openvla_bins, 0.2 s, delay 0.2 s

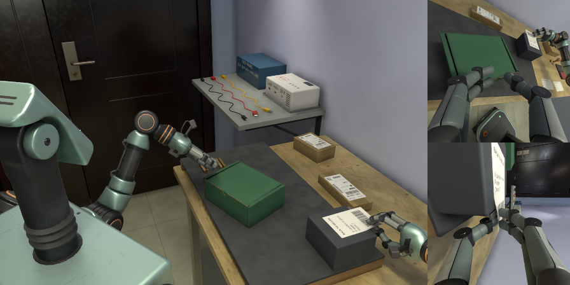R 426 215 929, -41 -18 89, -14 -96 -26, 0, tips 0 -7 145, 12 6 147, -12 6 146. L -4 66 1075, 83 54 17, 19 1 -98, 17, tips 0 17 145, 12 -16 147, -12 -16 146. Base. Camera 772, -3 -88 -47

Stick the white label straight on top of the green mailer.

128 120 124 128 128 128 0 128 128 128 128 128 128 128 128 128 128 128 128 128 128 128 34 128 128 128 128 128 128 128 128 128 128 128 128
